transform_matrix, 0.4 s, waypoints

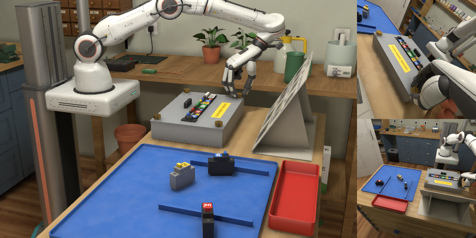R 638 159 95, 0 0 -100, -88 -47 0, 16, tips 22 48 176, 34 85 178, 9 86 178, -14 57 90, -30 56 81. Base. Camera 953 -1416 599, -32 88 -36, 94 34 -2
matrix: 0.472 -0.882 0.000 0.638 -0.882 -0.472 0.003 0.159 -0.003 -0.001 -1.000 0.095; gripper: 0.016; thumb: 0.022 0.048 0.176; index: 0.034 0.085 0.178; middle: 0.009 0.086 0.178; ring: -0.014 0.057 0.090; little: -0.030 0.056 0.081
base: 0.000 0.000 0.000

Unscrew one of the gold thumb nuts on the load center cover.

matrix: 0.961 -0.277 0.001 0.637 -0.277 -0.961 -0.003 0.158 0.001 0.003 -1.000 0.095; gripper: 0.001; thumb: 0.023 0.058 0.173; index: 0.033 0.079 0.176; middle: 0.009 0.080 0.176; ring: -0.014 0.058 0.084; little: -0.030 0.058 0.076
